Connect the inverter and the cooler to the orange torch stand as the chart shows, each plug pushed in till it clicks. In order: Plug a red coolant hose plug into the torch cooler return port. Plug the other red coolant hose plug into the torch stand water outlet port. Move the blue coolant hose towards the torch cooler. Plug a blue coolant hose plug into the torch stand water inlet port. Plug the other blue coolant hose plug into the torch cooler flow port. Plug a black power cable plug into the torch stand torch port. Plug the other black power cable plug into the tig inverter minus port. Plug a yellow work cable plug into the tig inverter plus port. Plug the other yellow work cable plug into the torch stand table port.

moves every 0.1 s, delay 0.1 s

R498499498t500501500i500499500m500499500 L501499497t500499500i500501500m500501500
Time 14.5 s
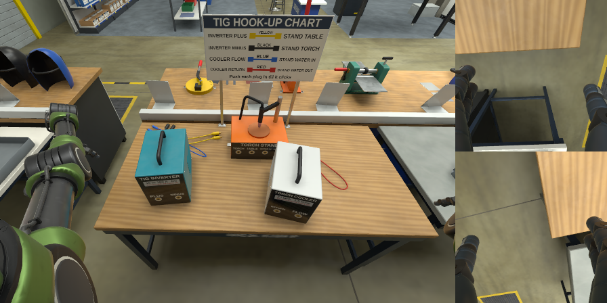C548 R687672323500600500517500599126t500425646i512574647m488574647e624601286 L351672381500600500483500401126t500575645i512426647m488426647e399601325

R499502500501498499500t500509500i500491500m500491500 L500501499501502500500t500495500i500505500m500505500
R499507504503495499500t500512500i500488500m500488500 L499503502503505500500i500505500m500505500
R495515512505489498500t500511500i500489500m500489500 L498506507506511500500t500495500i500505500m500505500
R488522521506483499500t500510499i500490499m500490499 L500507512507517500500t500495500i500504500m500504500
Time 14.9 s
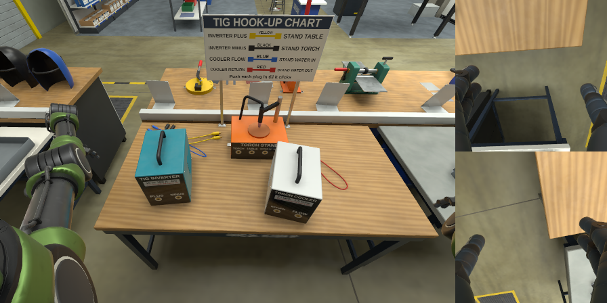C548 R687674324501600502514498599112t500435646i512564647m488564647e623602286 L351673382500600502480502402122t500571646i512431647m488431647e399601325

R476526530506478500500t500511500i500489500m500489500 L506504515507523498500t500495500i500505500m500505500
R463525536504475503500t500511500i500489500m500489500 L514497516504525496500t500496500i500504500m500504500
R450521540501474505500t500512500i500488500m500488500 L523488514500525494500t500496500i500504500m500504500
R441516540498475507500t500511500i500489500m500489500 L531481512497524492500t500496500i500504500m500504500
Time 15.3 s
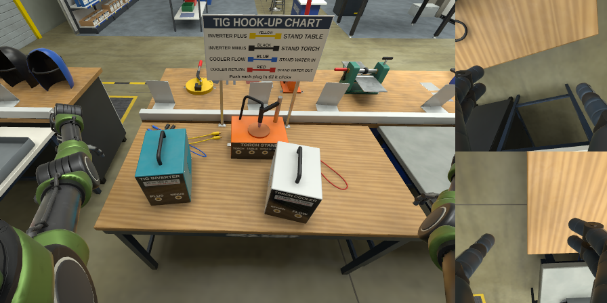C548 R679682335498600507488493599087t500447646i512551647m488551647e617610289 L354674387505600508455509411111t500565646i512436647m488436647e402608324

R438511537497477507500t500511500i500489500m500489500 L536477510495523491500t500496500i500504500m500504500
R439508532497478507500t500511500i500488500m500488500 L537476508494521491500t500496500i500504500m500504500
R449506524497481505500t500512500i500488500m500488500 L532479506495518492500t500496500i500504500m500504500
R462504517498486504500t500512500i500488500m500488500 L524484503496513494500t500496500i500504500m500504500
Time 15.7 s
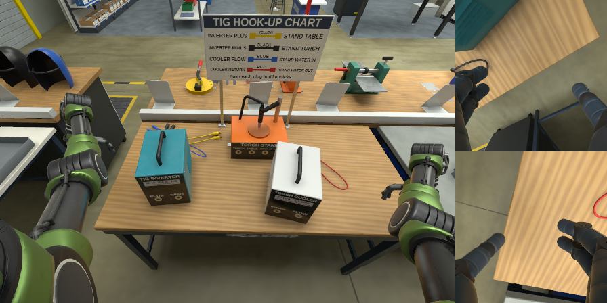C548 R658687347489599502462494592060t500461646i512538647m488538647e606615294 L366667391516599499434510426102t500560646i512441647m488441647e407608326

R477502509499491502500t500512500i500488500m500488500 L515490501498508496500t500496500i500504500m500504500
Rt500513500i500488500m500488500 L508495499t500496500i500504500m500504500
R496500499t500506499i500495499m500495499 Lt500496500i500504500m500504500
Rt500518494i500486496m500486496 Lt500496500i500504500m500504500
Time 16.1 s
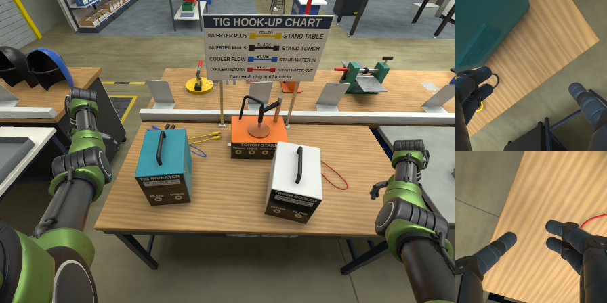C548 R650688351486599499452494588032t500475646i512524647m488524647e601618297 L371664392520598495428511432093t500555646i512445647m488445647e409607328

Rt500505499i500496499m500496499 Lt500496500i500504500m500504500
Rt500514495i500489497m500489497 Lt500496500i500505500m500505500
Rt500495503i500503502m500503502 Lt500496500i500505500m500505500
Ri500503502m500503502 L501498497t500496500i500505500m500505500
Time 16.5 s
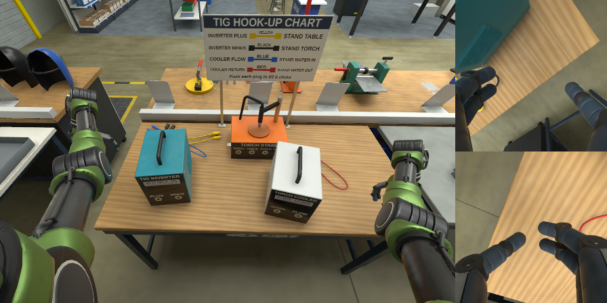C548 R650688351486599499452494588011t500487642i512515644m488515644e600618297 L371664392520598495428511432083t500551646i512450647m488450647e409607328

R499498497t500492503 L501497496t500496500i500505500m500505500
R499498496 Lt500496500i500505500m500505500
Lt500495500i500505500m500505500
Li500505500m500505500
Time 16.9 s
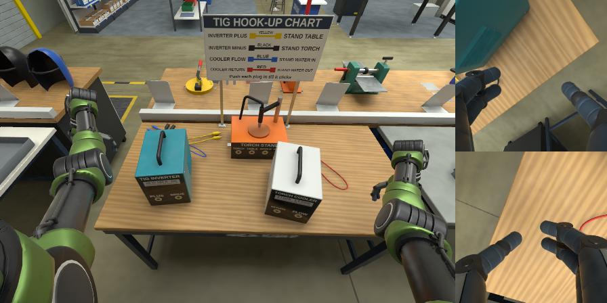C548 R650688351486599499452494588023t500480645i512519647m488519647e600619296 L371663391520598495428511432072t500545646i512457647m488457647e409608327

Lt500495500i500505500m500505500
Lt500495500i500505500m500505500
Lt500495500i500505500m500505500
Lt500495500i500505500m500505500
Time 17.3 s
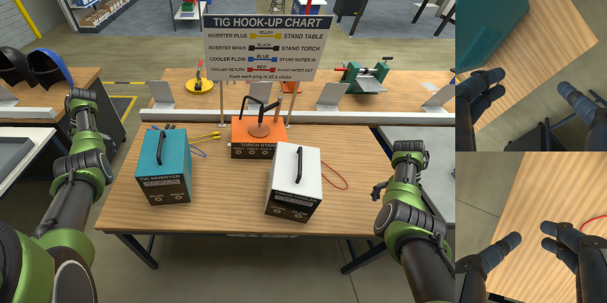C548 R650688351486599499452494588023t500480645i512519647m488519647e600619296 L371664391520598495428511432060t500540646i512462647m488462647e409608327

Lt500495500i500505500m500505500
Lt500495500i500505500m500505500
Lt500495500i500505500m500505500
Lt500495500i500505500m500505500
Lt500495500i500505500m500505500
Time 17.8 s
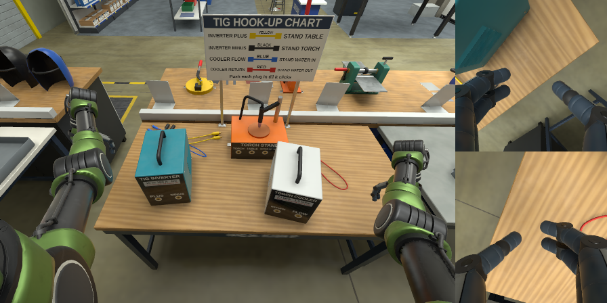C548 R650688351486599499452494588023t500480645i512519647m488519647e600619296 L371663392520598495428511432048t500534646i512468647m488468647e409608327

Lt500494500i500505500m500505500
Lt500494500i500505500m500505500
R500495498e502490504 L501495498t500494500i500505500m500505500e500493502
R500488498e502483504 L501488498t500494500i500505500m500505500e500486502
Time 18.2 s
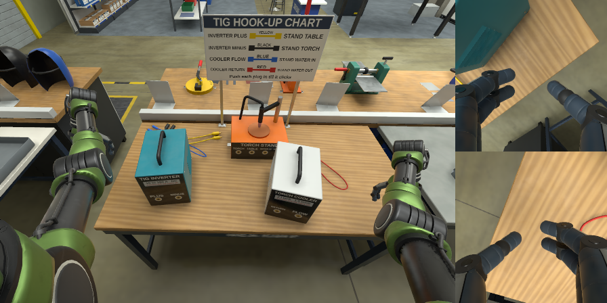C548 R650688351486599499452494588023t500480645i512519647m488519647e600619296 L371664392520598495428511432036t500527646i512474647m488474647e409607327

R500478498e502475503 L500478498t500494500i500505500m500505500e500477502
R500471498e501471502 L500471497t500494500i500505500m500505500e500471502
R499466498e501470502 L500466497t500494500i500505500m500505500e500469502
R499467498e501469502 L501468497t500494500i500505500m500505500e500469502
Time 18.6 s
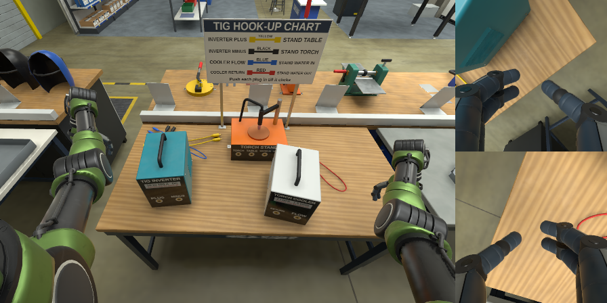C548 R650687351486599499452494588023t500480645i512519647m488519647e600619296 L371663391520598495428511432025t500521646i512479647m488479647e409608327

R499470498e501468503 L501470498t500494500i500505500m500505500e500468503
R500476498e502466504 L501475498t500494500i500506500m500506500e500468503
R500484498e502470504 L501483499t500494500i500506500m500506500e500473503
L501492498t500494500i500506500m500506500
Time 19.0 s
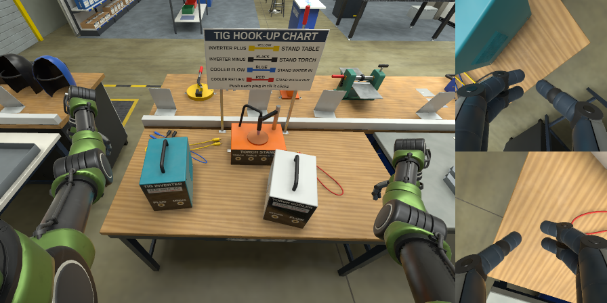C548 R650687351486599499452494588023t500480645i512519647m488519647e600618296 L371662391520598495428511432010t500513646i512486647m488486647e409607327

Lt500494500i500506500m500506500
Lt500495500i500506500m500506500
Li500506500m500506500
Lt500495497i500504498m500504498
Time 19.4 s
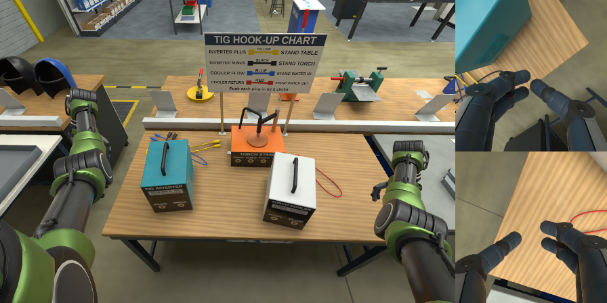C548 R650688351486599499452494588023t500480645i512519647m488519647e600619296 L371664391520598495428511432000t500507646i512491647m488491647e409608327

Lt500486492i500511494m500511494
Lt500479488i500516492m500516492
Lt500475484i500520489m500520489
Lt500483490i500515493m500515493 B502499500
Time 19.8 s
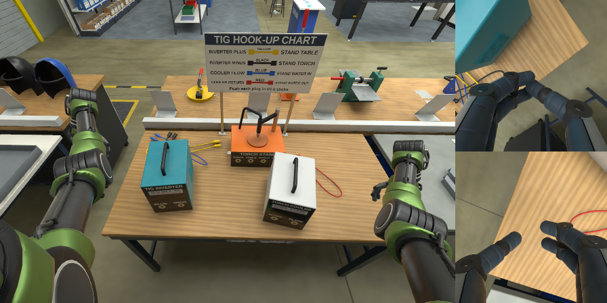C548 R650688351486599499452494588023t500480645i512519647m488519647e600619296 L371664391520598495428511432000t500501643i512497645m488497645e409608327

Lt500490494i500509496m500509496 B506495501
Lt500497498i500504499m500504499 B512491502
Lt500503501i500499501m500499501 B519486502
B525481502
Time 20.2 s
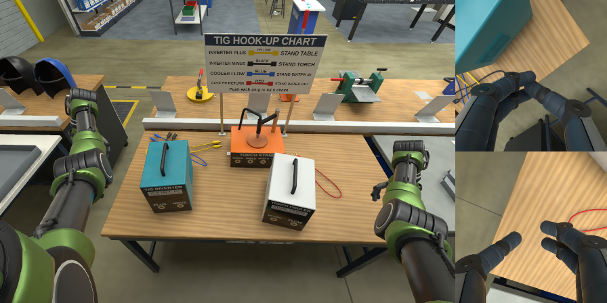C548 R651687351486599499452494588023t500480645i512519647m488519647e602619298 L371664392520598495428512432000t500501643i512497645m488497645e411608329

Lt500501500i500499500m500499500 B531476503
B536473504
B540470505
B543467505
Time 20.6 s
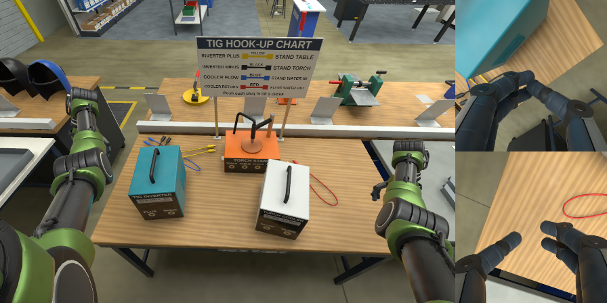C548 R650688351486599499452494588023t500480645i512519647m488519647e602618299 L371664392520598495428511432000t500503644i512495646m488495646e411607330

B547465506
B550463506
B551462506
B551461506
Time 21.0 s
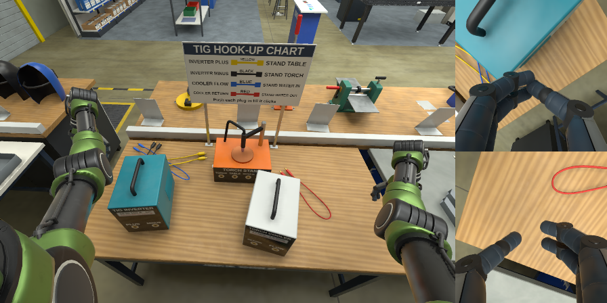C548 R650687351486599499452494588023t500480645i512519647m488519647e603619299 L371664392520598495428511432000t500503644i512495646m488495646e412608330

B552462506
B551462506
B549463505
B546465505
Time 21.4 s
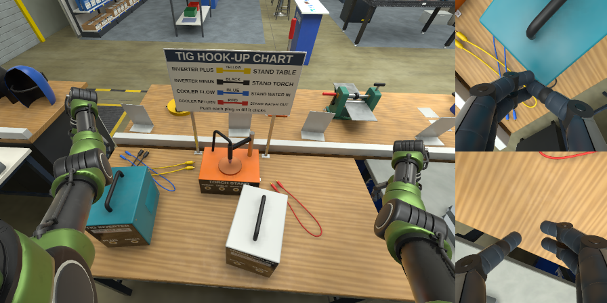C548 R650688351486599499452494588023t500480645i512519647m488519647e602619298 L371664391520598495428511432000t500503644i512495646m488495646e411608329

B543468505
B539470505
B535473504
B530478504
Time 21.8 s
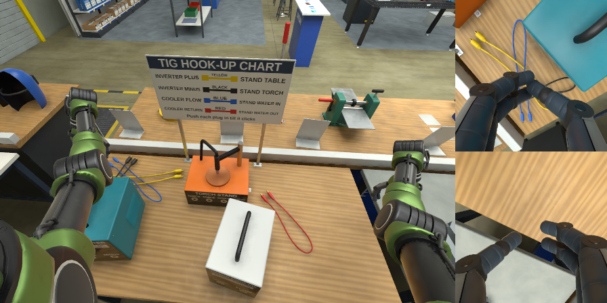C548 R650688351486599499452494588023t500480645i512519647m488519647e599619295 L371664391520598495428511432000t500503644i512495646m488495646e409608326

B524482503
B518486502
B512491501
B506496501
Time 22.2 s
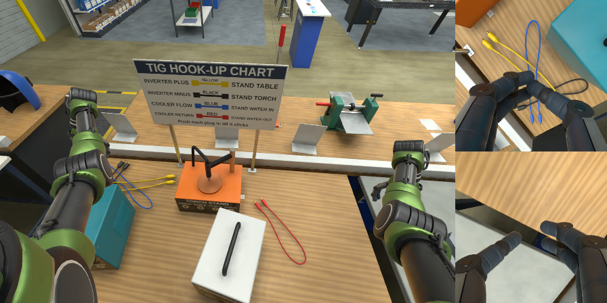C548 R650688350486599499452494588023t500480645i512519647m488519647e599619295 L371664391520598495428511432000t500503644i512495646m488495646e408608326

hold
hold
hold
hold
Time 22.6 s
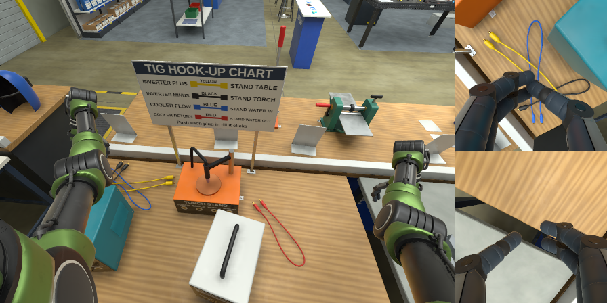C548 R650687351486599499452494588023t500480645i512519647m488519647e600619296 L371664391520598495428511432000t500503644i512495646m488495646e409608327

hold
hold
hold
hold
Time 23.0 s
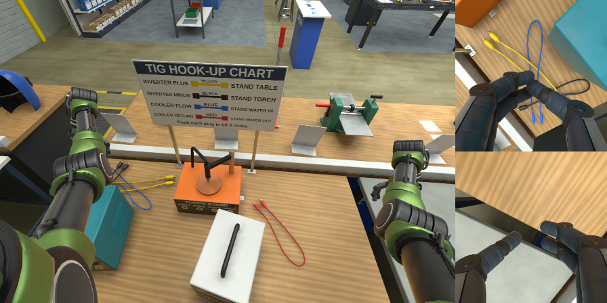C548 R650688351486599499452494588023t500480645i512519647m488519647e600619296 L371664391520598495428511432000t500503644i512495646m488495646e409608327

hold
hold
hold
Li500501500m500501500
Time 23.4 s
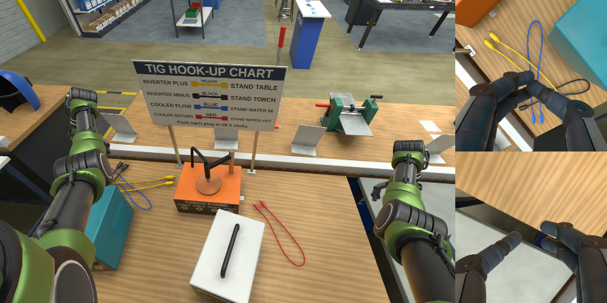C548 R650688351486599499452494588023t500480645i512519647m488519647e600619296 L371664391520598495428511432000t500503644i512495646m488495646e409608327

R499500499500499500500 L503501498501501499500
R495501500501497500500 L506507499502503497500
R489502502501494500500 L512516498504507494500t500499500
R480504505502489500500 L522527497506512489500
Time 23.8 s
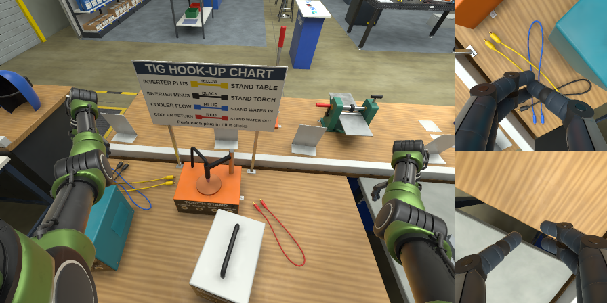C548 R650688351486599499451494587023t500480645i512519647m488519647e600619296 L372665391521598495427513433000t500504644i512496646m488496646e409609327

R472506507503484500500 L535536493509516485500
R466507510504480500500 L546541488511519481500
R463508511504478500500 L555540482512519479500
R462508511504478500500 L560536476512518479500
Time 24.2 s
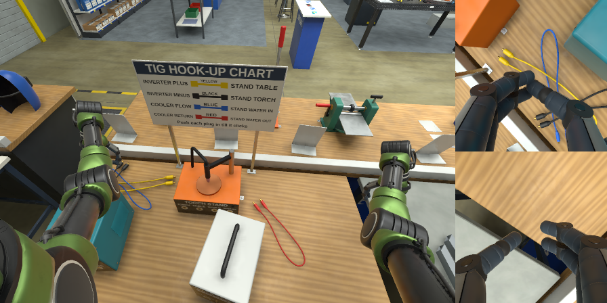C548 R640690355486599500435491575023t500480645i512519647m488519647e591630293 L385677390538592500420533450000t500503644i512496646m488496646e414625318

R463508509504478500500 L563530470512516480500
R464507508505478499500 L564526466511514480500
R464507508505479499500 L564523464510513481500
R465506507505480499500 L564520462509512481500
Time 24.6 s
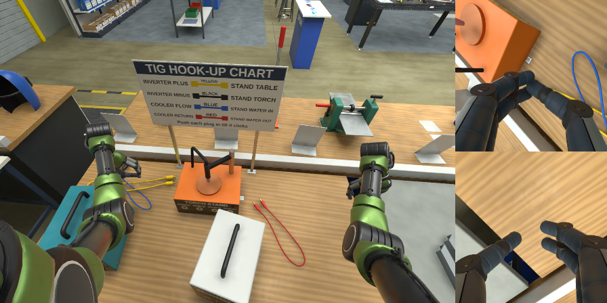C548 R627693359487599501417489555023t500480645i512519647m488520647e581638288 L406688380559581502423557472000t500503644i512496646m488496646e423643303

R465506507505480500500 L564519461509512482500
R465506507505480500500 L564518460508511482500
R466506507505480499500 L563520461507511483500
R467505506504481499500 L562523461505510483500
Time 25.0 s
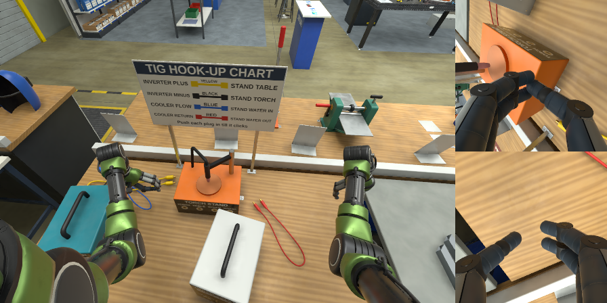C548 R617695361487599503408487536023t500480645i512519647m488520647e576642285 L426694369573568501432573487000t500503644i512496646m488496646e430651291

R467505506504481499500 L561528463505510484500
R468505506505482500500 L559534465504509484500
R469505505505482500500 L556540468504508485500
R470504505505483499500 L553546470504508486500
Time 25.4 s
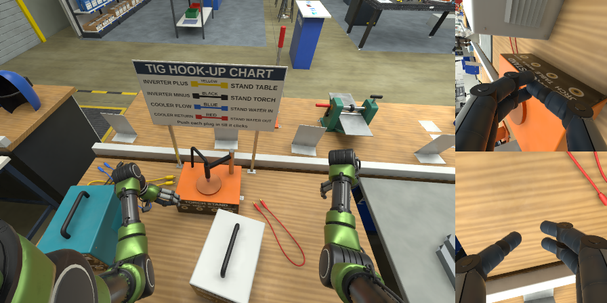C548 R605697364487599505402487514023t500480645i512519647m488520647e570647281 L448703356585553495447585499000t500503644i512496646m488496646e437658277

R472504504504484499500 L549550473504507487500
R474503504504486499500 L544550476504506489500
R478502503503488500500 L536545480504505491500
R484502502503491500500 L527534486503503493500
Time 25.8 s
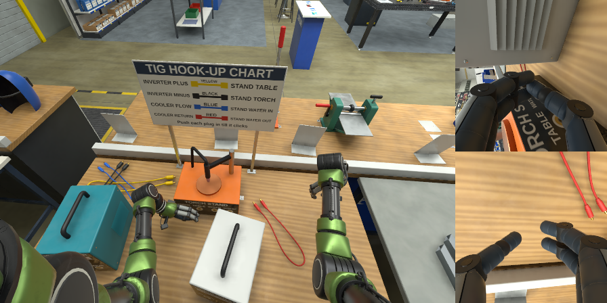C548 R594699367487599508401488492023t500480645i512519647m488520647e564650276 L467721346592538488463592508000t500503644i512496646m488496646e442660270

R490501500502494500500 L517522491502502496500
R495500500 L509511495
hold
hold
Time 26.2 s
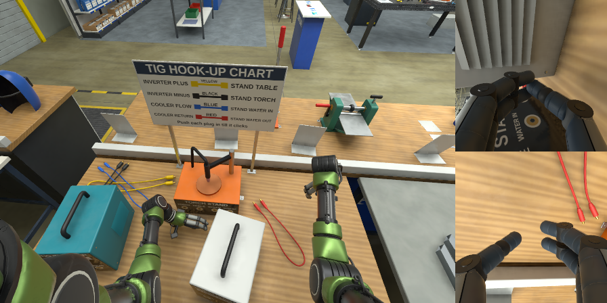C548 R591699367487599509402488485023t500480645i512519647m488520647e564651275 L473728343593533486468594511000t500503644i512496646m488496646e442660270

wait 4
R500500499 L500499500
hold
hold
hold
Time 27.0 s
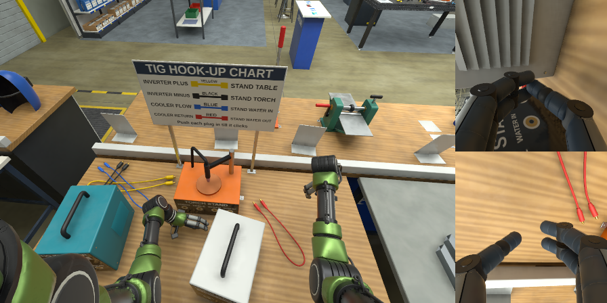C548 R591699367487599509402488485023t500480645i512519647m488520647e563651275 L473728343593534487467594511000t500503644i512496646m488496646e442660270

L503501499
R500499499 L507503498i500500499
L514507497m500500499
L519509497
L522508496
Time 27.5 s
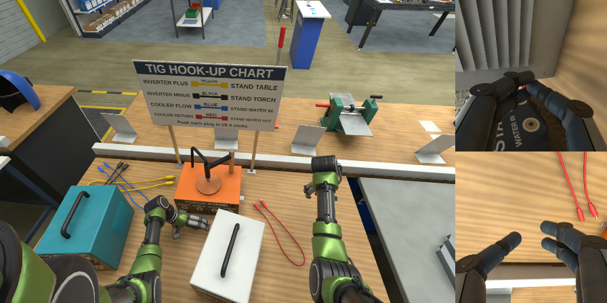C548 R591699367487599509402488485023t500480645i512519647m488520647e564651275 L476730343593534487468594511000t500503644i512495646m488495646e443660270

L521504496501500500500
L517498496
L513492496
L511489495
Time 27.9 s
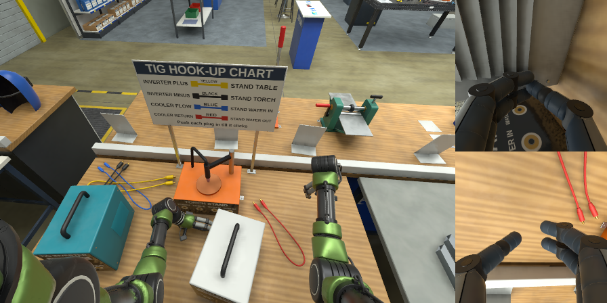C548 R591699367487599509402488485023t500480645i512519647m488520647e563651275 L482732342593534487467594511000t500503644i512495646m488495646e444660269

L511488495t500501500i500499501
L513489496500501499500
L517490496500502499500t500492497i500499501m500504499
L521491496499503499500t500477488i500508496m500513494
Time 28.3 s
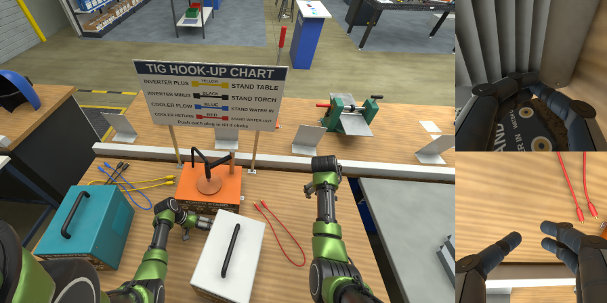C548 R591699367487599509402488485023t500480645i512519647m488520647e564651275 L485729341593535487467594512000t500508645i512501643m488496645e446661266

L525492496499503499500t500465477i500516490m500521488
L530491496499503498500t500462474i500517489m500520487
L532490495500503497500t500463475m500515490
L532492492500504497500t500467479i500514492
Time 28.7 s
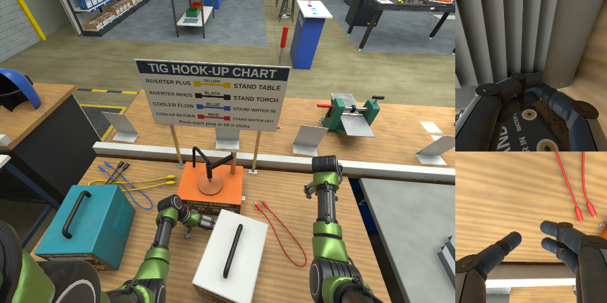C548 R592699367487599509402489485023t500480645i512519647m488520647e566651274 L489727341592536484466593513000t500506643i512505641m488505641e448661266

L533492491499504497500i500514492m500514492
L532493490499504498500t500469480
L533493489499504498500
L533493488499504498500t500471481i500513492m500513492
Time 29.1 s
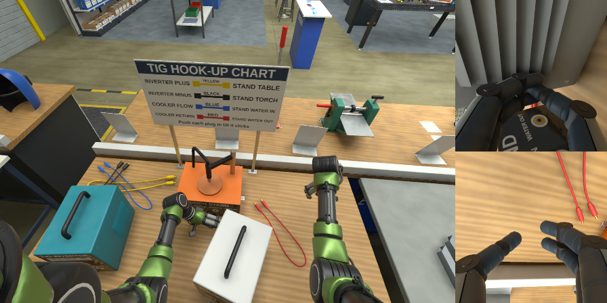C548 R592699366487599509402488485023t500480645i512519647m488520647e566651273 L495725341591536480467593515000t500504642i512506641m488506641e449660267

L533493487498504497500i500512492
L533493486498504497500t500471480m500512492
L531494485498504498500m500511492
L528495485t500472481i500511492
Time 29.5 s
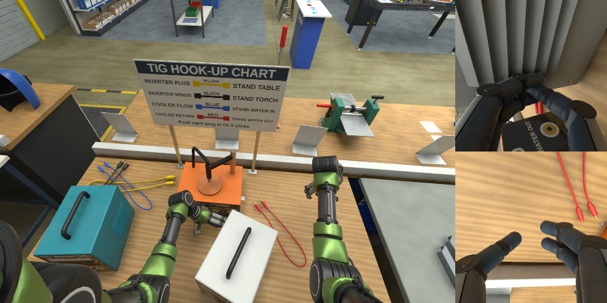C548 R592699366487599509402488485023t500480645i512519647m488520647e566651273 L500723341591535476468593516000t500503642i512506641m488506641e450660267

L524496485t500473481
L520496486499502498500i500510493m500510493
Lt500474481i500510493
L516497487i500509493m500509493
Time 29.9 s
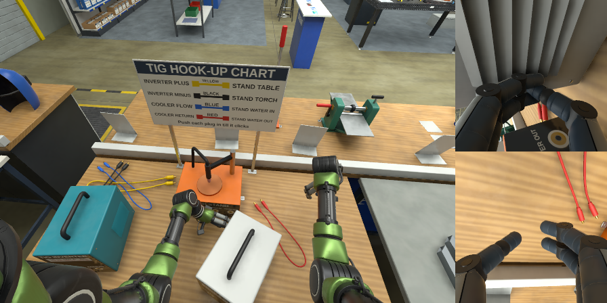C548 R592699366487599509402488485023t500480645i512519647m488520647e566651272 L502723340590536475468593517000t500504641i512506640m488506640e450660267

L515497487498501498500
Lt500474482i500508494m500508494
L512498488t500475482i500508494m500508494
Lt500476482i500508494m500508494
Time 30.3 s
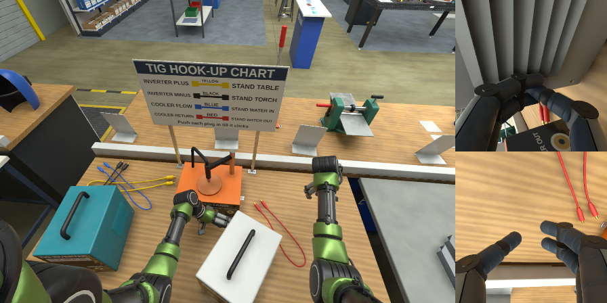C548 R592699366487599509402488485023t500480645i512519647m488520647e565651273 L503722340590535475468593517000t500504640i512506639m488506639e450660267

Li500507495m500507495
Lt500477483i500507495m500507495
L511497488t500476484i500508495m500508495
L512497488t500475484i500509495m500509495
L513496487t500474484i500510495m500510495
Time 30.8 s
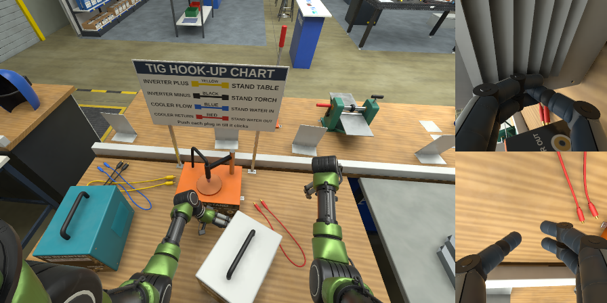C548 R591699366487599509402488485023t500480645i512519647m488520647e565651273 L503722340590535475468593517000t500504639i512505638m488506638e449660267

L515496485499502499500t500473484
L517496484499503499500i500511495m500511495
L518496484t500472483
L518496483498503498500t500471483i500511494m500511494
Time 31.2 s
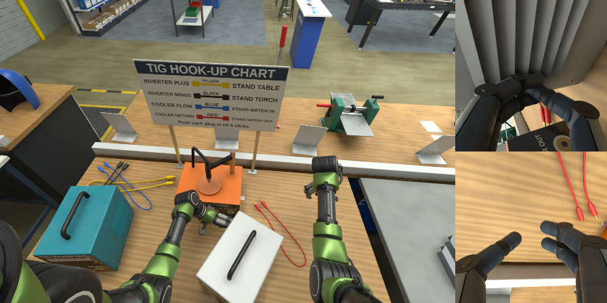C548 R592699366487599509402488485023t500480645i512519647m488520647e565651272 L505722339590536474468593518000t500504640i512506639m488506639e450660267

Li500512494m500511494
L516497484m500511493
Lt500470482i500512493m500512493
Lm500511493
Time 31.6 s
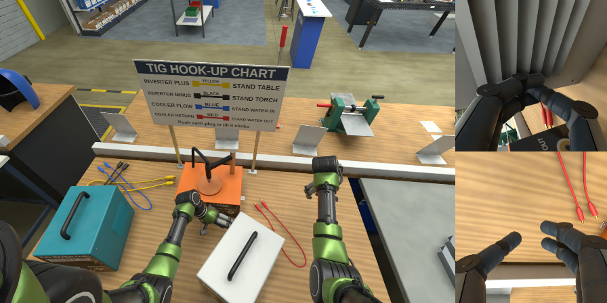C548 R592699366487599509402488485023t500480645i512519647m488520647e565651272 L506722338590535473469593518000t500504641i512507640m488506640e450660267

Lt500471481i500511492
hold
Lt500472481i500510493m500510493
Li500510493
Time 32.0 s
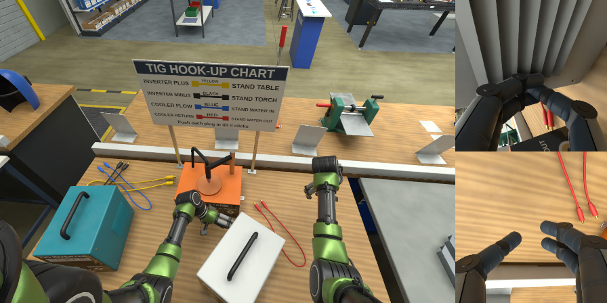C548 R592699366487599509402488485023t500480645i512519647m488520647e565651272 L506721338590535473469593518000t500504641i512506640m488506640e450660267

Lt500473481i500510493
L510499487i500509493m500509493
L505499492499501499500t500474481
L498498498500500500500m500509493
L494497501501500500500t500475482i500509494m500509494
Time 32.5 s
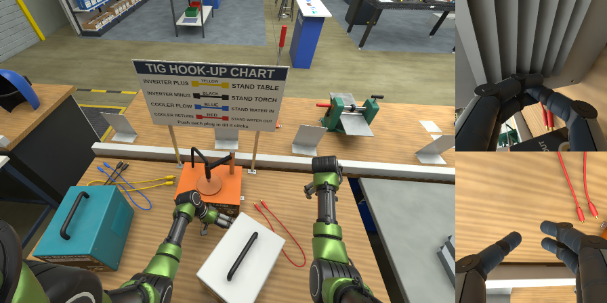C548 R591699366487599509402488485023t500480645i512519647m488520647e565651273 L505722338590535473469593518000t500503641i512505639m488505639e450660267

L490495504t500476483i500509494m500509494
R498500499500499500500 L483493510500499500500t500483487i500506496m500506496
R494502501 L475489515499498500500t500514505i500485507m500485507
R484504502501497500500 L466479517499496501500t500513506i500486508m500486508
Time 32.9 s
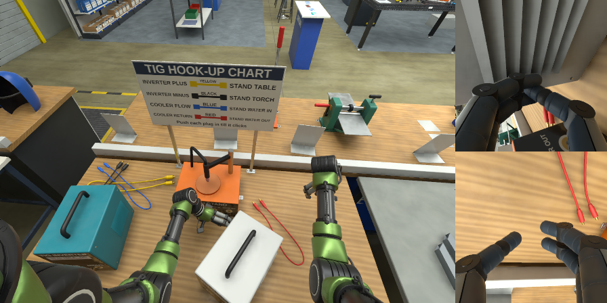C548 R590700368486599509402488484023t500480645i512519647m488520647e563651276 L499720343590535474469593518000t500502640i512502640m488502640e447660272

R475506501501496501500 L460469515498494501500t500512504
R464509498502494502500 L454459513497492502500t500510503
R457511497503493502500 L449454513496490502500t500511501i500486502m500487502
R453512497503492502500 L443454517496490503500t500513501i500485500m500485500
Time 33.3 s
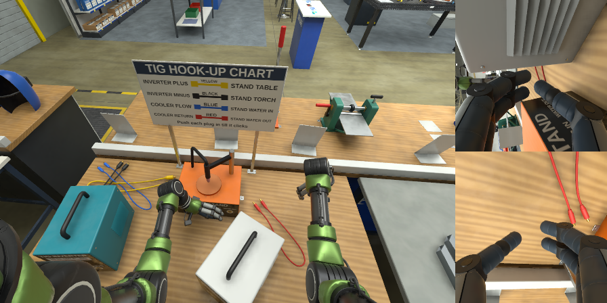C548 R580703367485598510403487478023t500480645i512519647m488520647e560653272 L485707348591537481465593512008t500515645i512489647m488489647e445660270

R452513499503492502500 L440459520496490503500t500510501i500488500m500488500
R454513500503493502500 L440464522495491503500t500505501i500494500m500494500
R458513500503494501500 L445470520495491503500t500501500
R468510500502496501500 L456477516496493502500t500499500i500501500
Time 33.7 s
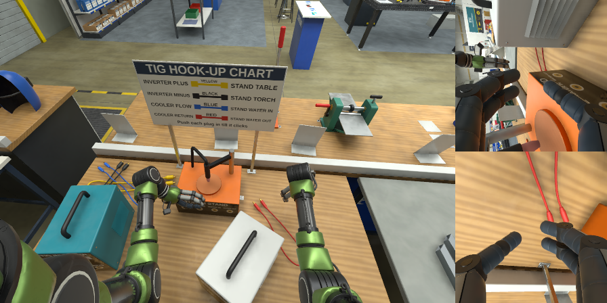C548 R565707368482598511406486470023t500480645i512519647m488520647e556654270 L467696355592539489461592504029t500524646i512478647m488478647e441659275

R478506499502497500500 L470484510498495502500t500498500m500501500
R489502498 L484491504m500501499
hold
R500499499500500501500 Lt500499500
